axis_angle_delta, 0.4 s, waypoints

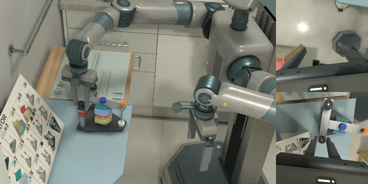R 697 75 143, 0 0 -100, -88 47 0, 36. L 355 487 254, 0 0 -100, 0 -100 0, 128. Base. Camera 757 1380 1319, -16 -74 -65, -98 19 3

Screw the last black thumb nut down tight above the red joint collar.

right position: 0.0 -0.1 0.0; rotation: 0.00 0.01 1.00 56.1
left position: 0.0 0.0 0.0; rotation: 0.74 -0.67 0.03 0.1
base: 0.0 0.0 0.0
